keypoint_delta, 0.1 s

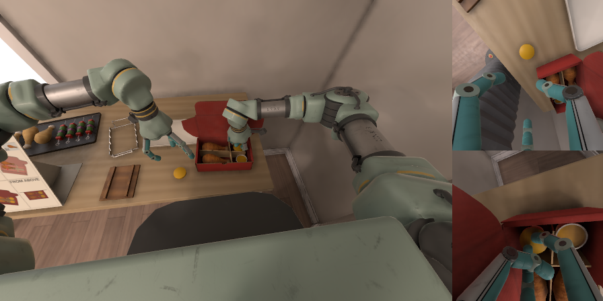R 65 570 424, 13 97 21, -58 24 -78, 24, tips 0 29 102, 13 7 147, -13 8 147. L -185 440 302, 15 99 -9, -9 10 99, 88, tips 0 25 147, 44 -25 147, -70 -41 146. Base. Head -8 56. Camera 629, 0 83 56, 100 0 0

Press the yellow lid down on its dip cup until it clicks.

R500511499504499504498502495t500500500i499509502m499505502 L500500501499501503500499495t500500500i501501500m500500500 B500500500 E501500
